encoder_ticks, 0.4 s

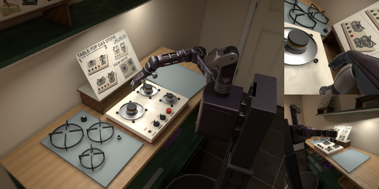R joints 87 63 -94 100 81 -47 10, 538 -237 925, 0 0 -100, 87 50 0, 47, tips 12 10 105, 20 69 105, 5 69 105, -8 34 56, -18 33 50. Torso joints 633. Base. Camera 43 868 1873, 30 -71 -64, -92 -39 0
3043,2765,974,3186,2974,1510,2162,47,12,10,105,20,69,105,5,69,105,-8,34,56,-18,33,50,633,0,0,2048

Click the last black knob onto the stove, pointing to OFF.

3041,2774,975,3184,2983,1515,2148,47,13,10,105,20,69,105,5,69,105,-8,34,55,-18,33,50,633,14,66,2116
